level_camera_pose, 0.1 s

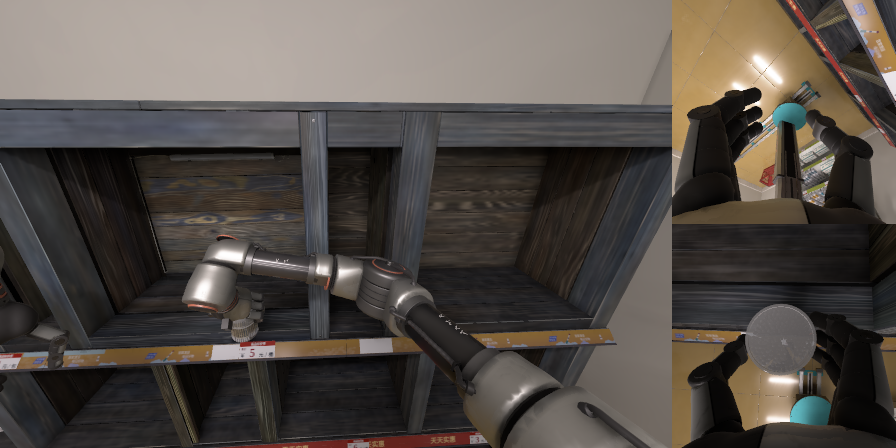R -257 440 495, -10 78 61, 99 0 16, 70, tips 0 -47 145, 23 36 147, 0 40 147, -23 37 147. L -566 396 288, 0 100 0, 73 0 69, 51, tips 0 35 145, 23 -34 147, 0 -33 147, -23 -33 147. Base. Head -26 20. Camera 550, 0 34 94, 100 0 0
R436610374490578561599500516070t500500500i500500500m500500500r500500500 L358599322500600500573500569051t500500500i500500500m500500500r500500500 B500500500 E500500

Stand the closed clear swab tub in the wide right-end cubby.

R443609364491579561599500515055t500510500i500495499m500495499r500495499 L358599322500600500573500569050r500499500 E501500
